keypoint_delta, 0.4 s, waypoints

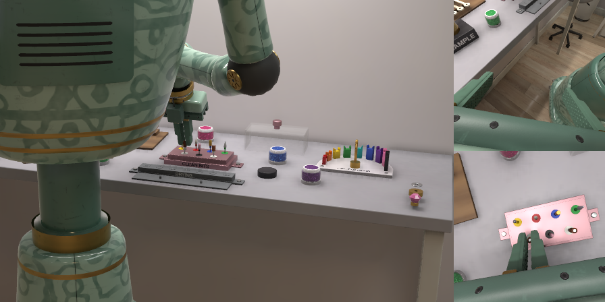R -85 498 1617, 9 93 36, 96 1 -27, 7. L -467 494 1423, 73 63 27, 18 20 -96, 110. Base. Camera 554, 1 31 95, 100 -2 0

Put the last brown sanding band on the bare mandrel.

R500502500507499498493499502 B500500500
